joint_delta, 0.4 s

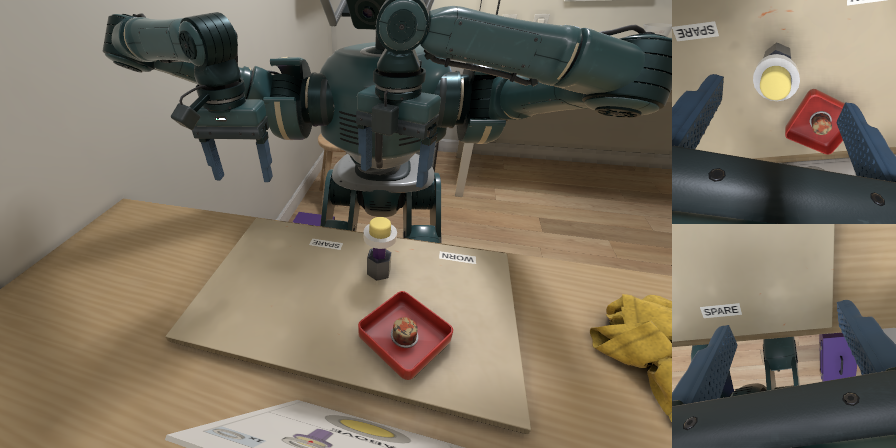R joints 143 56 -115 120 -56 94 -121, 338 -227 216, 0 0 -100, 0 -100 0, 80. L joints 113 22 -78 107 -63 102 -116, 334 33 230, 0 -1 -100, 45 89 -1, 90. Torso joints 251. Base. Camera 836 33 509, -77 -15 -61, -16 99 -5

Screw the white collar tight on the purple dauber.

L498500498499498500498500 B500500500
